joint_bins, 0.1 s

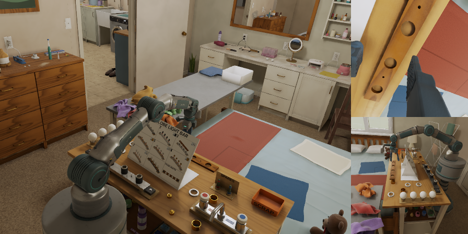R joints -3 63 48 2 63 80, 804 45 923, 11 3 -99, 97 20 12, 73. Torso joints 187. Base. Camera -488 -788 1863, 72 52 -46, 62 -78 7

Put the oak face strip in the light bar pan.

128 134 123 126 126 138 208 128 128 128 128
